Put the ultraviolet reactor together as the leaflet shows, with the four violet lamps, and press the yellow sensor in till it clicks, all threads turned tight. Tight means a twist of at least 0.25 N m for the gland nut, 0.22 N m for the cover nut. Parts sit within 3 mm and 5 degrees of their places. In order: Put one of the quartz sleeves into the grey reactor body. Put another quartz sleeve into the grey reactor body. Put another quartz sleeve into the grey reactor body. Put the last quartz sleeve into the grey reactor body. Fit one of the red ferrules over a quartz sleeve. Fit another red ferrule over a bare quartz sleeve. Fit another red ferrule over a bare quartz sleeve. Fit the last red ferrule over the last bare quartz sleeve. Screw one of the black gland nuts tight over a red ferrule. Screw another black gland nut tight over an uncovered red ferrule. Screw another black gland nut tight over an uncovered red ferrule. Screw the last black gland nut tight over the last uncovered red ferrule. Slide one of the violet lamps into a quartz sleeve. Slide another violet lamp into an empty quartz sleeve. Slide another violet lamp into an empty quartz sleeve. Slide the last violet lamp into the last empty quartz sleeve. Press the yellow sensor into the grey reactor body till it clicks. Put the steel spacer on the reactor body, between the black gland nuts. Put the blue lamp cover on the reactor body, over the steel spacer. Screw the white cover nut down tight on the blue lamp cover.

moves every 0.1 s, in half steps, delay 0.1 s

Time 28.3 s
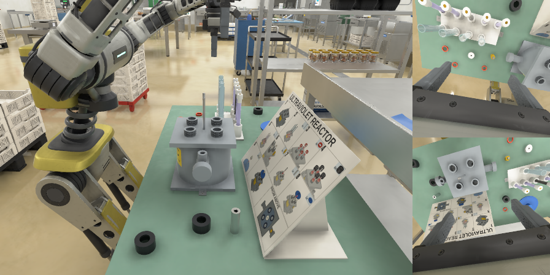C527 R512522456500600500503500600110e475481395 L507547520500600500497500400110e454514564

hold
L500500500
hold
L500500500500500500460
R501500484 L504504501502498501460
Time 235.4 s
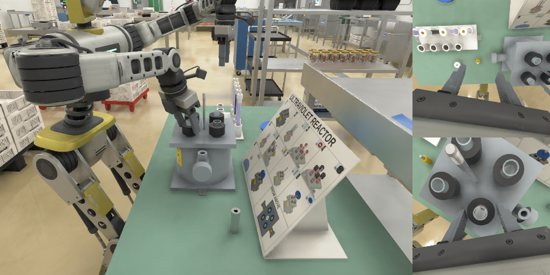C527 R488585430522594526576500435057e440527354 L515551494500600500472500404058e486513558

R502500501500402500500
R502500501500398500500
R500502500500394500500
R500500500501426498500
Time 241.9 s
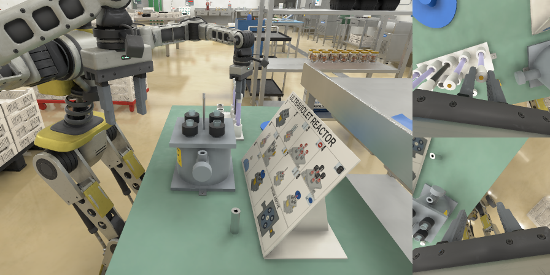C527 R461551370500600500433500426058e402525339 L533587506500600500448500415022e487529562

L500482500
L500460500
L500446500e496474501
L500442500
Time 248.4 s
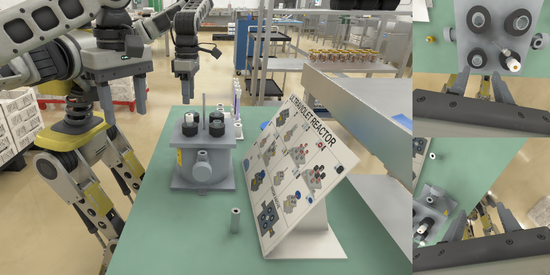C527 R461551370500600500433500426058e402525339 L486570451500600499480500402042e493501518

L543504609502496501500
L553504608502488501500
L563504602502478501500
L570504600502468501500e470522585
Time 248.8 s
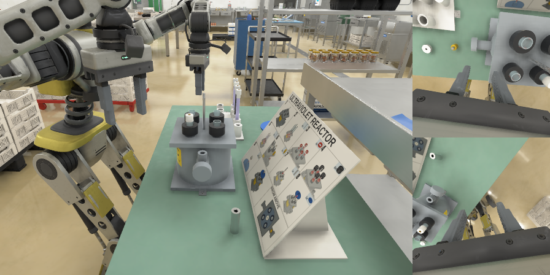C527 R461551370500600500433500426058e402525339 L494570471500600499485499401042e491505543

L573502597501464498500e468520574
L575502593501462498500e471524562
L578506594502458501500e474524551
L579510592502458501500e478522539
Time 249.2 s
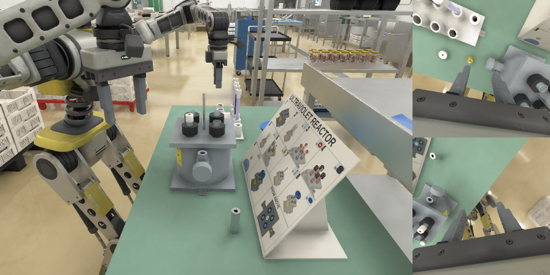C527 R461551370500600500433500426058e402525339 L512571496500600499515499401043e484511560

L577512592502462499500e480520534
L572516586501466498500e487520523
L565526576500472500500e494518515
L548534556500482500500
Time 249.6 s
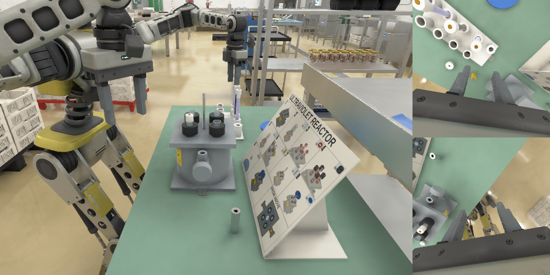C527 R461551370500600500433500426058e402525339 L529574515500600499542499409042e480515568

L526538531501490498500
L511542512
L503544503
L500534500502500501500
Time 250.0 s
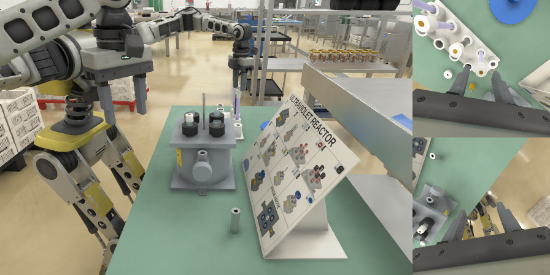C527 R461551370500600500433500426058e402525339 L534583521500600500548500412042e480519569

L501516498
hold
hold
hold
L500500500498500499460
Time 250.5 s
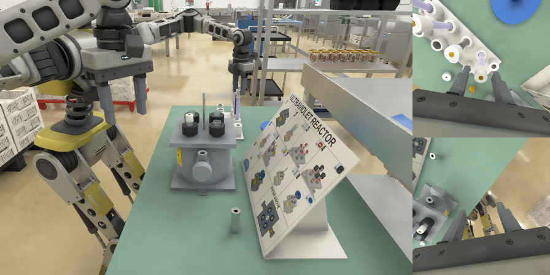C527 R461551370500600500433500426058e402525339 L534587521500600500548500412042e481520569

L500500500500500500460
L498500499500500500465
hold
L500488500
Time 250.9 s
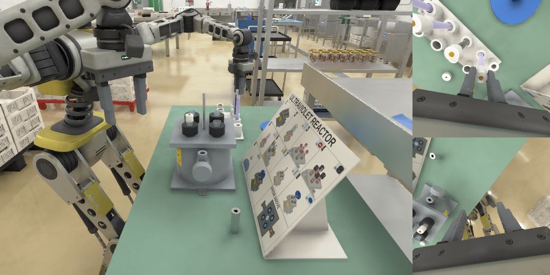C527 R461551370500600500433500426058e402525339 L534587521500600500548500412022e480520569

L500466500
L500448500
L500444500
L500442500
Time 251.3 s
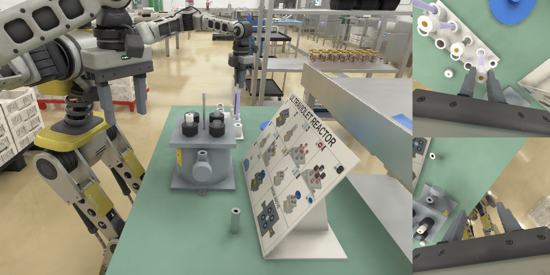C527 R461551370500600500433500426058e402525339 L534578521500600500548500412022e480519569

L500442500e495476496
L496440486500502500500
L490434464500506500500
L484430441500512500500
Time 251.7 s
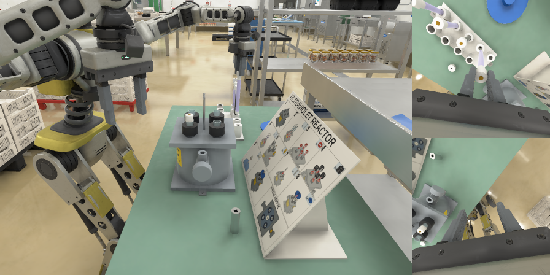C527 R461551370500600500433500426058e402525339 L533565519500600500547500412022e479514568

L478430420500516500500
L474436407500518500500
L471440400500520500500e521454437
L470444397500520500500e519454430
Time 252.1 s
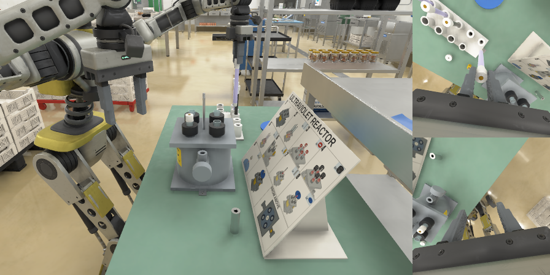C527 R461551370500600500433500426058e402525339 L529552504501600500537500407022e483507559

L471450395500520500500e516460425
L471452395499520502500e515466421
L471452395499518502500e511468415
L469456393498514499500e505470412
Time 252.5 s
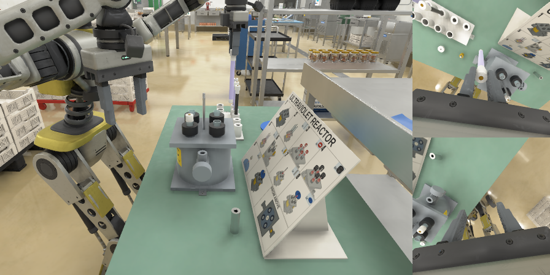C527 R461551370500600500433500426058e402525339 L522540481500600500522500402022e487497542

L470460391498508499500
L470466391
L468476390
L469488393
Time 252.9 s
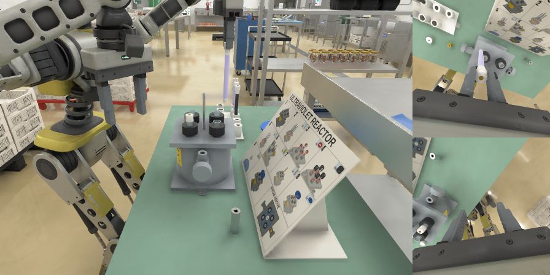C527 R461551370500600500433500426058e402525339 L516531457500600500516500401022e487492521

L473504402
L477514416e485504425
L482516434
L489510459
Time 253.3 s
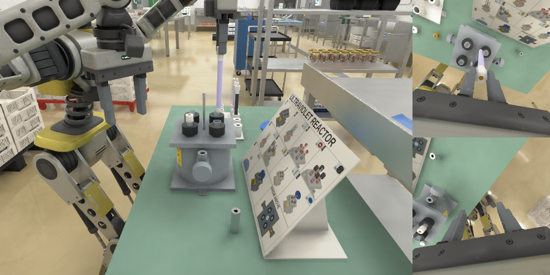C527 R461551370500600500433500426058e402525339 L509531435499600500516500401021e485492501

L496504484
L499500498
hold
hold
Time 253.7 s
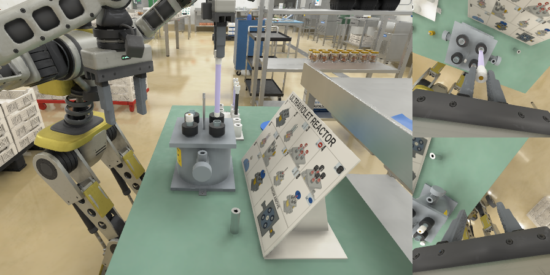C527 R461551370500600500433500426058e402525339 L508533429500600500516500401021e484493496

L502516501
L502534501501502498500
L502544501
L502550501500500500500
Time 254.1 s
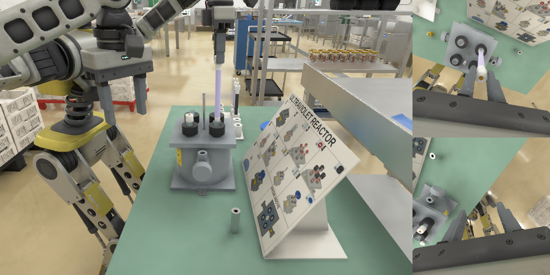C527 R461551370500600500433500426058e402525339 L508537429501600500515500401021e485494497

L502570501
L500592500
L500600500e520530504
L500598500
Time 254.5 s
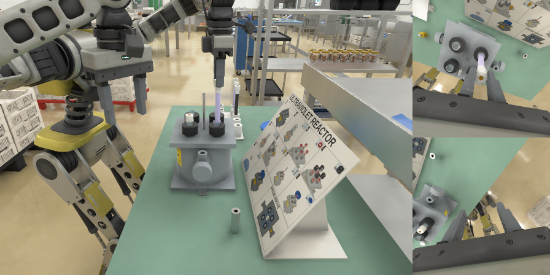C527 R461551370500600500433500426058e402525339 L508555429500600500515500401021e489499499

L500582500
L500562500
L500532500
hold
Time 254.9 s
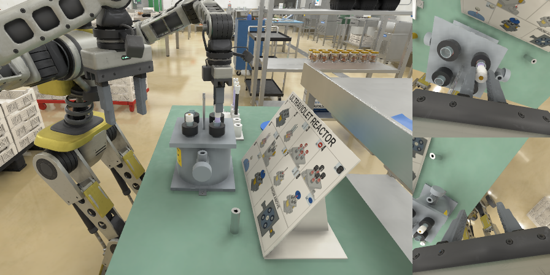C527 R461551370500600500433500426058e402525339 L508571430500600500515500401021e492506499

L500500500
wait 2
L498506499
L498512499
L498516499
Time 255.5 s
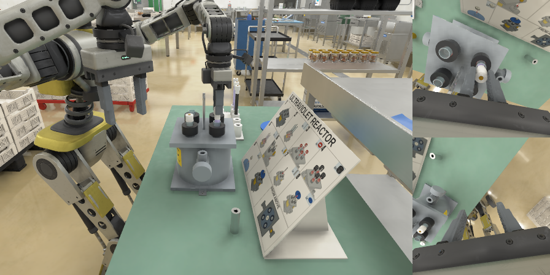C527 R461551370500600500433500426058e402525339 L508572429500600500515500401021e493507499

L500516500
L500520500
L500524500
L500516500
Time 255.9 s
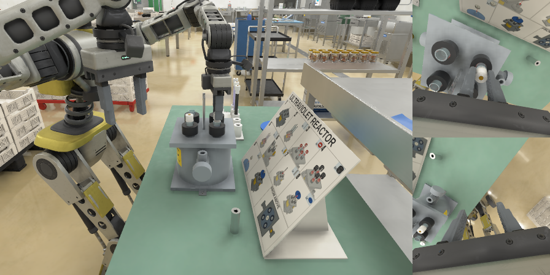C527 R461551370500600500433500426058e402525339 L508577429500600500515500401021e493508499

hold
hold
L500502500500500500521
hold
hold
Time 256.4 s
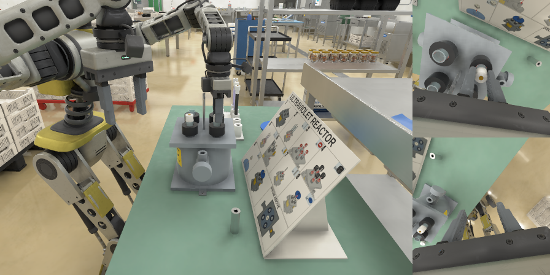C527 R461551370500600500433500426058e402525339 L508578429500600500515500401023e494509499

hold
L500488500
L500468500
L503458511
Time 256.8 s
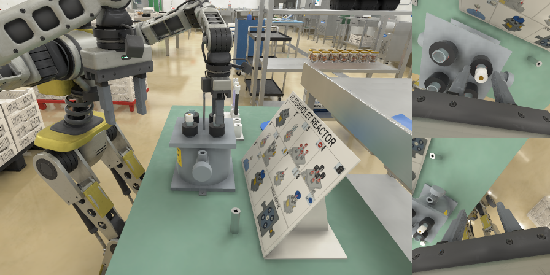C527 R461551370500600500433500426058e402525339 L508578429500600500515500401042e494509499

L507466531
L513472560e502476557
L519472589e502474584
L524472609e501480602
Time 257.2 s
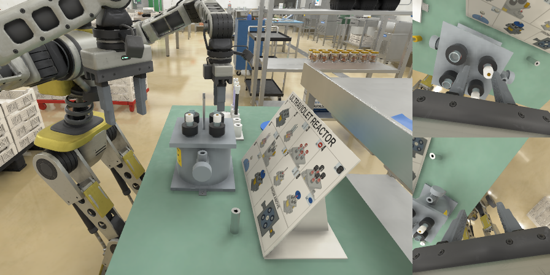C527 R461551370500600500433500426058e402525339 L509569436501600500515500401042e493504507

L526474616e495488607
L527478619e489496605
L527482621e484502604
L527486621502496501500e479508600
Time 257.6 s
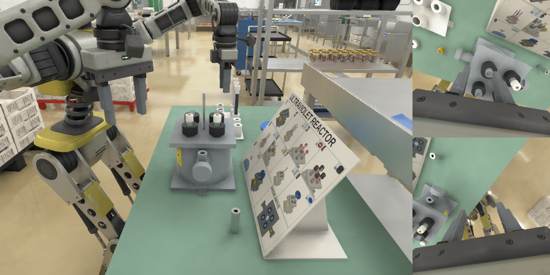C527 R461551370500600500433500426058e402525339 L515564461501600499515499401042e492501530

L527492621502490501500e472512594
L527498619502484501500
L527500619502482501500
L527506621502478501500
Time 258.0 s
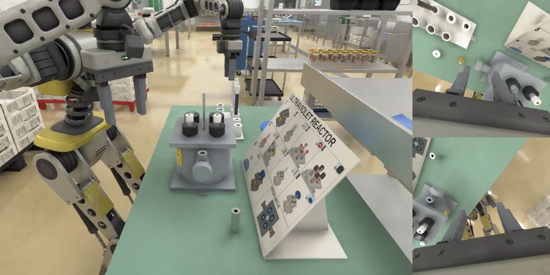C527 R461551370500600500433500426058e402525339 L521562488500600499522499402042e486504552

L525512620500476500500e460528572
L525518618500476500500e460528563
L528522617502476501500e463532554
L528526617502476501500e465536548
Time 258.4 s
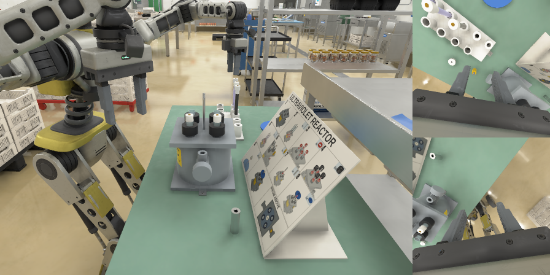C527 R461551370500600500433500426058e402525339 L526564515500600499538499408042e477511568

L526532616502478501500e467536542
L523538611502480501500e471532533
L520544600502484499500e477536527
L518548574501488498500e486538519
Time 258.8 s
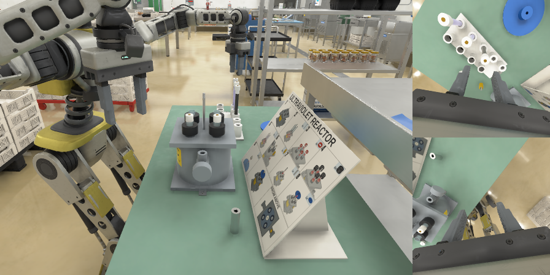C527 R461551370500600500433500426058e402525339 L531570537500600499552500415042e470519577

L510550543500492500500e493526510
L505548518e497510503
L503546505e502510501
L500534500e502510501
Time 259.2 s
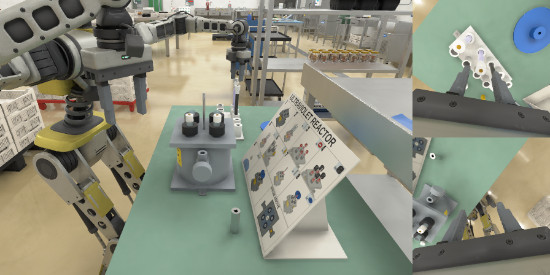C527 R461551370500600500433500426058e402525339 L534582551500600500559500419042e468524580

L500516500e500502500
hold
L501498498
hold
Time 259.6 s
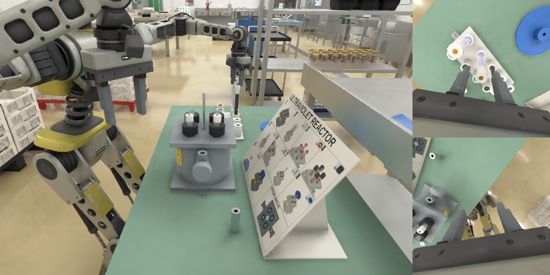C527 R461551370500600500433500426058e402525339 L535586551500600500559500419042e469525580

L500500500500500500460
L500500500500500500460
L500500500500500500460
hold
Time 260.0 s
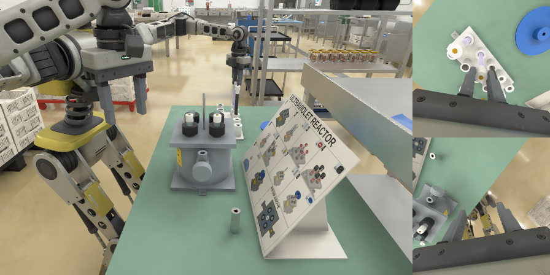C527 R461551370500600500433500426058e402525339 L535586551500600500559500419022e469525580

L500488500
L500466500
L500448500
L500440500
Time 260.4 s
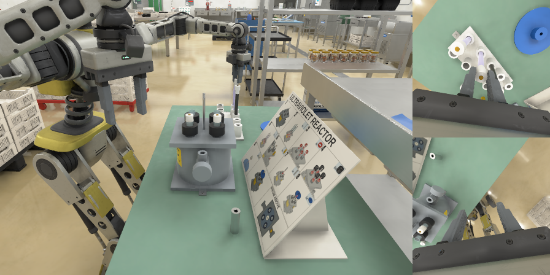C527 R461551370500600500433500426058e402525339 L535581551500600500559500419021e468525580

L500438500
L499436498
L492426491500504500500
L481410480500510500500
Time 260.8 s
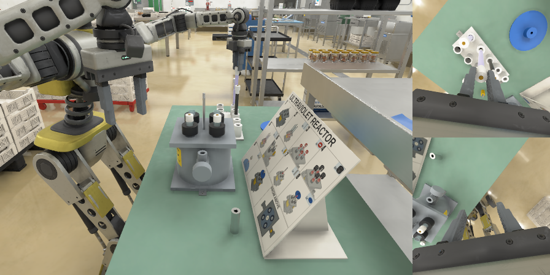C527 R461551370500600500433500426058e402525339 L534567551500600500558500419021e468522580

L467404463500516500500e498468493
L451410446502518501500e496466493
L437424431502520501500e495472494
L430436421499524502500e498474493
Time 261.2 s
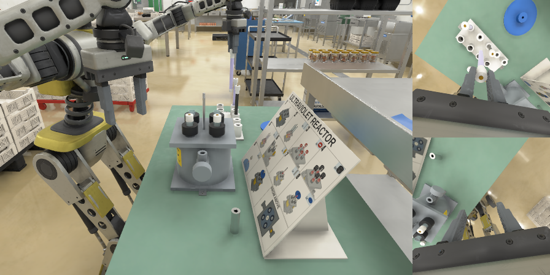C527 R461551370500600500433500426058e402525339 L526547542501600501548500412021e468516578

L427448416499526502500e502472488
L424456411499524502500e505468483
L427462403499524502500e512462474
L432470398498522501500e517456463
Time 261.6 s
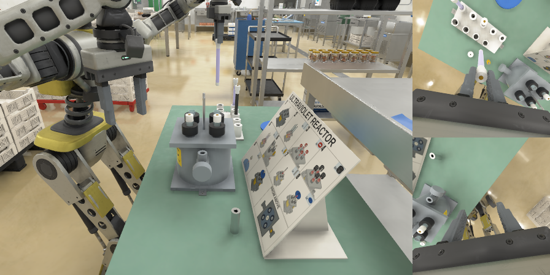C527 R461551370500600500433500426058e402525339 L509536523501600501531501405021e468510576

L440476392498520501500e521450452
L448480387499518502500e526446439
L456488381499512502500e530446428
L464496377498506501500e529448417
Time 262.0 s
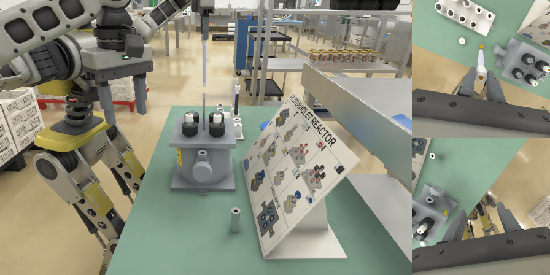C527 R461551370500600500433500426058e402525339 L497530499500600501516501401021e472498565

L473500375e528454406
L479506373e526462397
L483510374e524468392
L485510375e518476391
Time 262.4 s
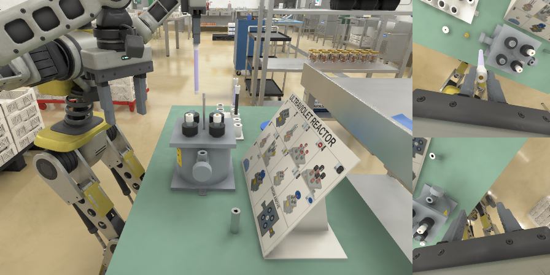C527 R461551370500600500433500426058e402525339 L491531472500600501515501401021e478488545

L489508390e511486401
L492508416e506494425
L496506449
L498504479
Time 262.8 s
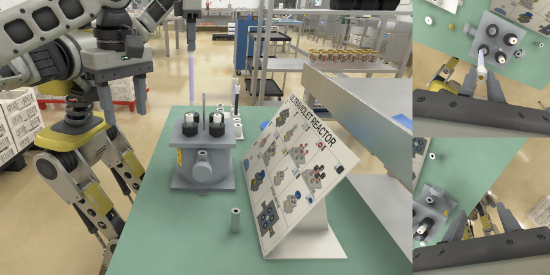C527 R461551370500600500433500426058e402525339 L488532451500600501515501401021e481484524

hold
hold
hold
L502516499
L502532499
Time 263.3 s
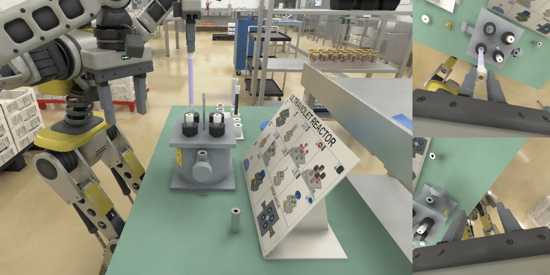C527 R461551370500600500433500426058e402525339 L488533450500600500515500401021e481484521

L502544501
L500552500
L500572500e515518500
L500590500e518522497
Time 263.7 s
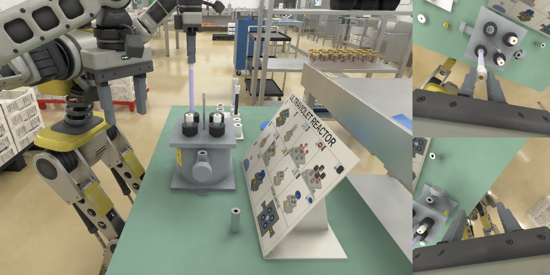C527 R461551370500600500433500426058e402525339 L489542450500600500515500401021e484487522

L500600500e523530494
L502598501e523532492
L500582500
L500560500
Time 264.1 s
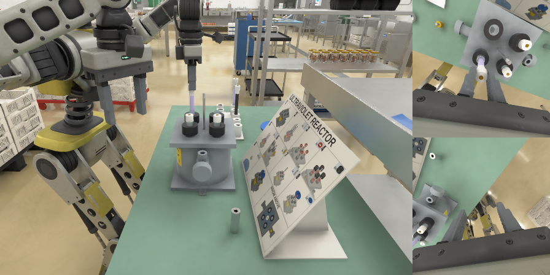C527 R461551370500600500433500426058e402525339 L489563450500600500515500401021e489493520

L500532500
hold
hold
hold
